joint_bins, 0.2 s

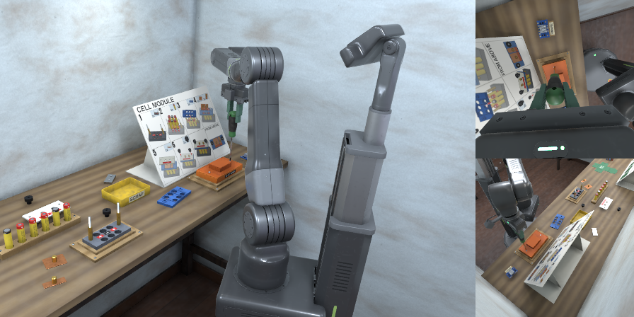R joints 61 29 62 0 89 -118, 257 -491 1040, 0 0 -100, -83 55 0, 31. Torso joints 342. Base. Camera 15 1059 1587, 12 -90 -41, -98 -17 8

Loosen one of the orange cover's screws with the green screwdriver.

128 128 128 129 129 41 50 128 128 128 128
